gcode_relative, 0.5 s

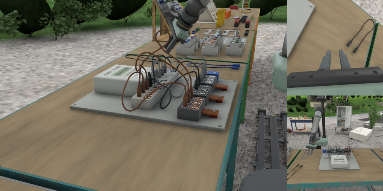R 575 38 896, 55 -13 -82, 42 -81 40, 21. Base. Camera 195 1307 1170, 34 -87 -35, -93 -36 -1

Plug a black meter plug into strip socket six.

G91 G1 X47.6 Y-43.1 Z-5.1 A2.3 B12.2 C-25.4 S21.5
